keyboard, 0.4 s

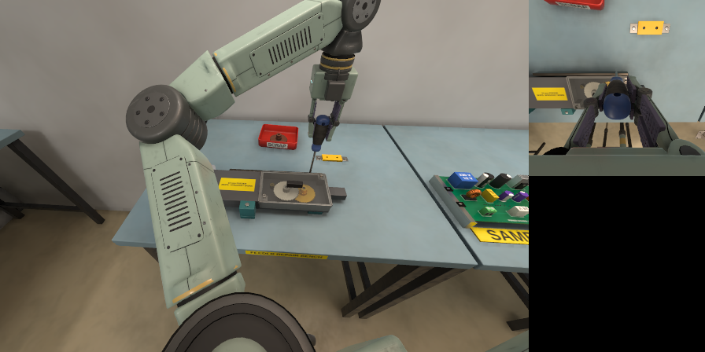R 144 270 437, 0 100 2, 100 0 -7, 31. Base. Head -17 45. Camera 457, 0 71 71, 100 0 0

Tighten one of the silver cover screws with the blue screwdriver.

> d5 r41 s5 q12 x31
